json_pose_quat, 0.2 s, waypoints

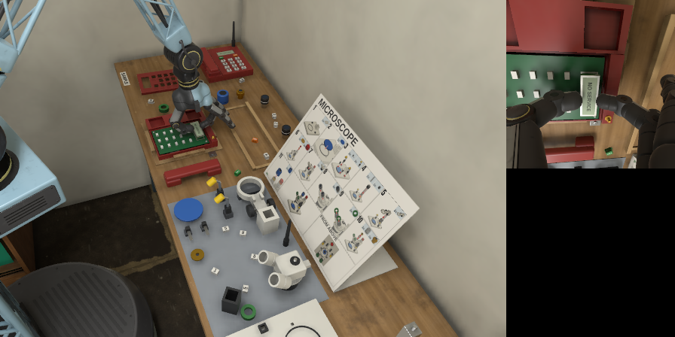R 648 7 44, 10 -3 -99, 92 -38 10, 18, tips 0 -24 159, 30 107 170, 0 18 160, -30 105 171. Base. Camera 21 -802 933, 51 46 -72, 70 -71 5
{"arm": {"position": [0.648, 0.007, 0.044], "rotation": [0.039, 0.831, 0.554, 0.032], "gripper": 0.018, "thumb": [0.000, -0.024, 0.159], "index": [0.030, 0.107, 0.170], "middle": [0.000, 0.018, 0.160], "ring": [-0.030, 0.105, 0.171]}, "base": [0.000, 0.000, 0.000]}

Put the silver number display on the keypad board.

{"arm": {"position": [0.648, 0.008, 0.040], "rotation": [0.039, 0.830, 0.555, 0.032], "gripper": 0.003, "thumb": [0.000, -0.019, 0.157], "index": [0.030, 0.102, 0.173], "middle": [0.000, 0.012, 0.157], "ring": [-0.030, 0.099, 0.174]}}
